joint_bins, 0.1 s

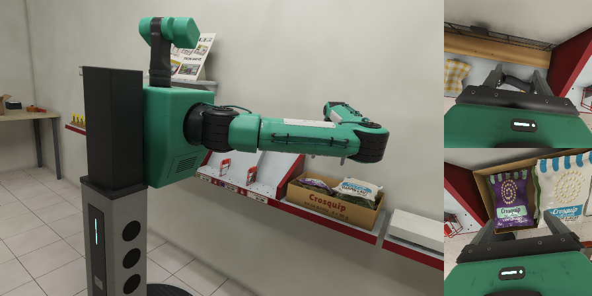R joints 92 64 -84 95 88 -92 31, 611 -427 182, 10 0 -100, 0 -100 0, 110. L joints 84 70 -86 110 67 -67 45, 626 396 132, 49 0 -87, 0 -100 0, 68. Torso joints 603. Base. Camera -554 -712 496, 78 57 -26, 60 -79 8

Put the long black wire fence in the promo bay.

128 128 128 128 128 128 128 254 124 132 129 120 128 140 118 159 128 128 128 128
